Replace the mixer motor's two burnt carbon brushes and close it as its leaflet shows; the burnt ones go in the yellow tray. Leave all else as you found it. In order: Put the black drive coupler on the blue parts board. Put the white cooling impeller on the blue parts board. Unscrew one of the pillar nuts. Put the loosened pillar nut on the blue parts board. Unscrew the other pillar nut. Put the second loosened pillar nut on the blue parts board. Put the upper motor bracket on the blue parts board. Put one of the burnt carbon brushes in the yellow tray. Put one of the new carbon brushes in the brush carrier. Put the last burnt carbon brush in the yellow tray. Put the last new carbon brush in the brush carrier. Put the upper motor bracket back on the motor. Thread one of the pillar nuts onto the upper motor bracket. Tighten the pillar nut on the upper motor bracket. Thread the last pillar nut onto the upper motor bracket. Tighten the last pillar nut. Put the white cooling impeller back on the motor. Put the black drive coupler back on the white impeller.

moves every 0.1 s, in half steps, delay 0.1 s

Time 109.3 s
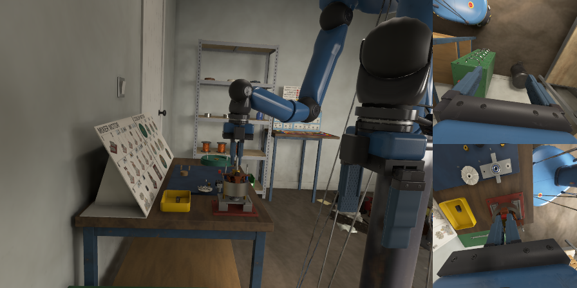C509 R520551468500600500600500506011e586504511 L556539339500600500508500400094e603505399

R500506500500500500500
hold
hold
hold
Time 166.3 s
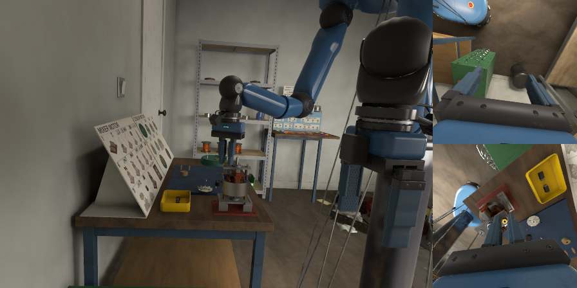C509 R512549460500600500402500522017e578500504 L556539339500600500508500400094e603505399

R500498500500386500500
R500500500500386500500
R500500500500386500500
R502500500500386498500
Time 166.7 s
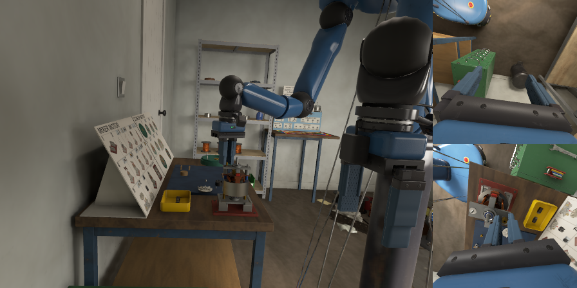C509 R512549460500600500420500440017e578500504 L556539339500600500508500400094e603505399

R502500500500386498500
R500500500500386500500
R500498500500386500500
R500498500500384500500
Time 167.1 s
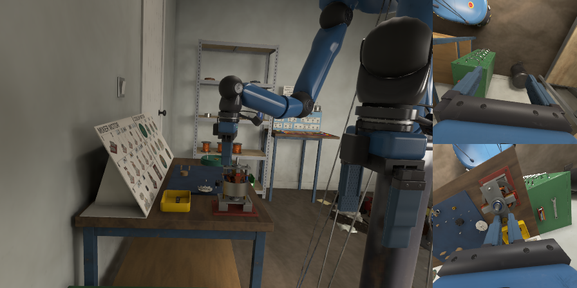C509 R512549460500600500494500400017e577500504 L556539339500600500508500400094e603505399

R500498500500384500500
R500500500500386500500
R500500500500386500500
R500500500500386500500
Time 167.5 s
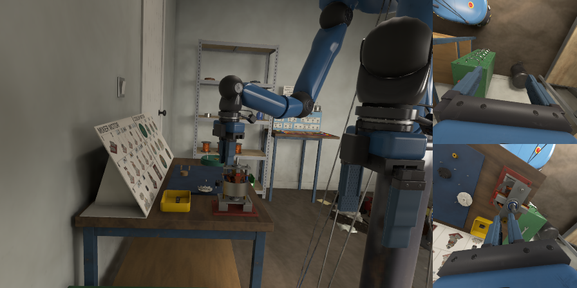C509 R512549460500600500573500432017e577500504 L556539339500600500508500400094e603505399

R500500500500386500500
R500500502500386500500
R500498502500386500500
R502498500500386500500
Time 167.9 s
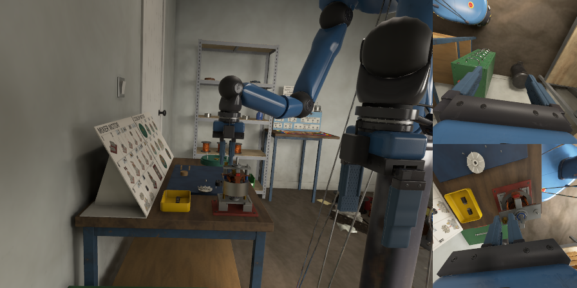C509 R512549460500600500599500512017e577500504 L556539339500600500508500400094e603505399

R502500500500386500500
R500500500500386500500
R500500500500394500483
R500498500500434500500
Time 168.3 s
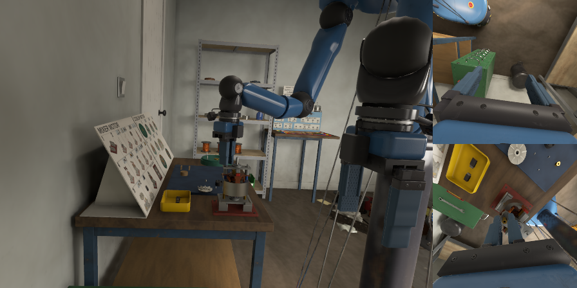C509 R512549460500600500555500584017e577500504 L556539339500600500508500400094e603505399

R500500500500476500500
hold
hold
hold
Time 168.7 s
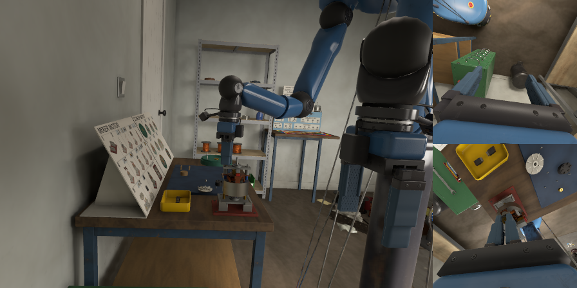C509 R512549460500600500527500596009e577500504 L556539339500600500508500400094e603505399

R500498500500508500500
R500498500500548500500
R500498500500592500500
R500498500500612500500
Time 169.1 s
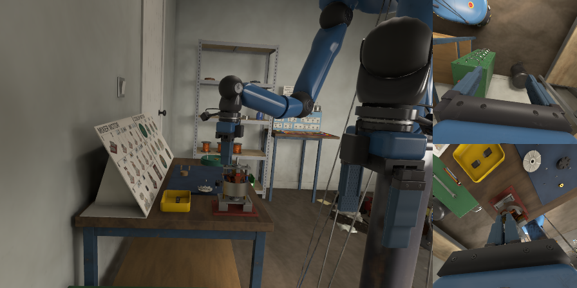C509 R512549460500600500542500591009e577500504 L556539339500600500508500400094e603505399

R500498500500614500500
R500498500500614500500
R500498500500614500500
R500498500500614500500
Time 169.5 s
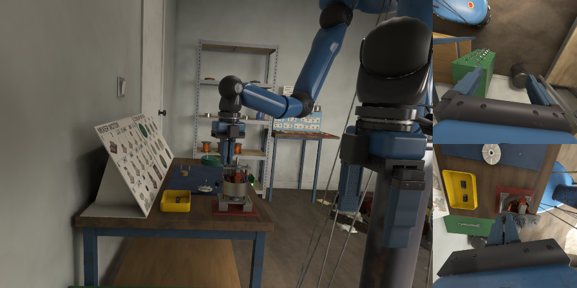C509 R512549460500600500596500527009e577500504 L556539339500600500508500400094e603505399

R500498500500614500500
R500498500500614500500
R500498500500616500500
R500498500500616500500
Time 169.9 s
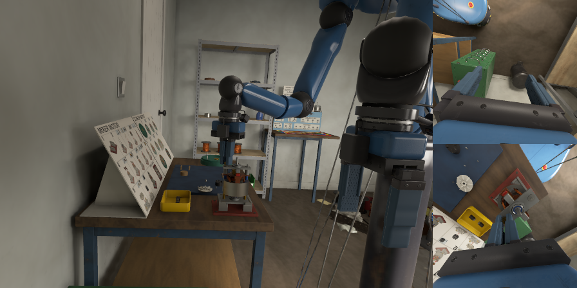C509 R512549460500600500583500444009e577500504 L556539339500600500508500400094e603505399

R500498500500614500500
R500498500500614500500
R500498500500614500500
R500498500500614500500
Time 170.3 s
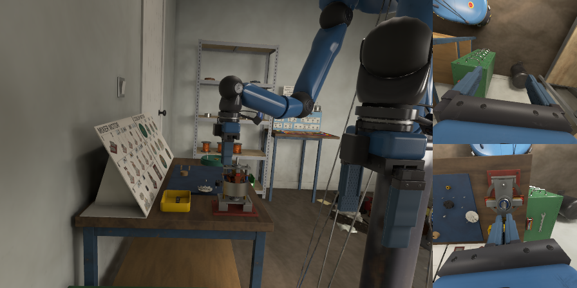C509 R512549460500600500510500401009e578500504 L556539339500600500508500400094e603505399

R500498500500614500500
R500498500500614500500
R500498500500614500500
R500498500500616500500
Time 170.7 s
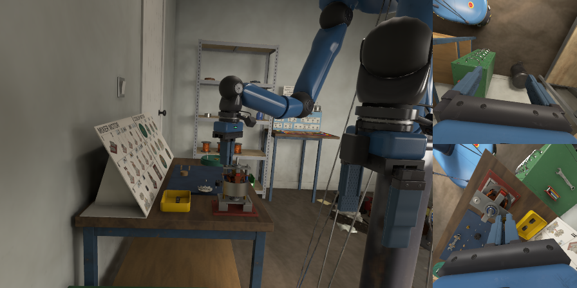C509 R512549460500600500431500428009e578500504 L556539339500600500508500400094e603505399

R500498500500614500500
R500498500500614500500
R500498500500614500500
R500498500500614500500
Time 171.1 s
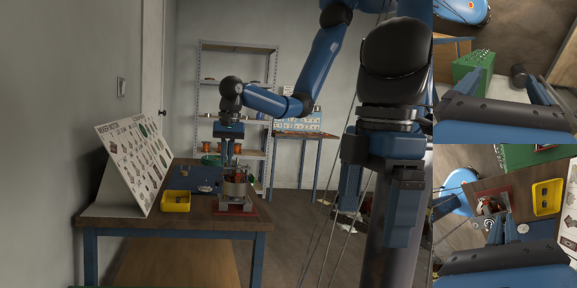C509 R512549460500600500400500507009e578500504 L556539339500600500508500400094e603505399

R500498500500606500510
R500498500500566500508
R500498500500524500500
hold
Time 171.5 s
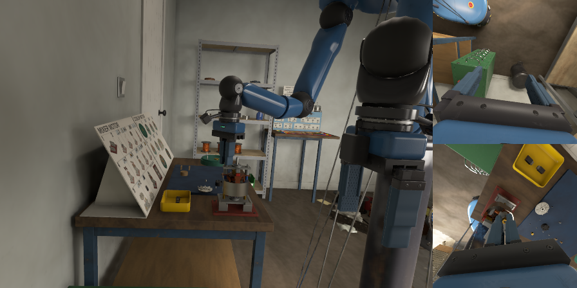C509 R512549460500600500429500571017e577500504 L556539339500600500508500400094e603505399

hold
hold
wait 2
R502500500500452500500
R502500500500402500500
